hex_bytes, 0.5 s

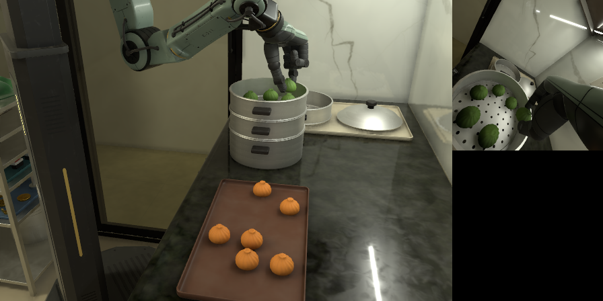R 152 301 1008, 20 98 1, 59 -12 80, 16, tips 20 32 148, 20 81 150, 8 53 78, -13 50 69. Base. Camera 1336, 0 44 90, 100 0 0

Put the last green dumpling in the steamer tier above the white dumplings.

8567A7A1F7EF7F0800FD6800800800800800800800800800800800800800800800
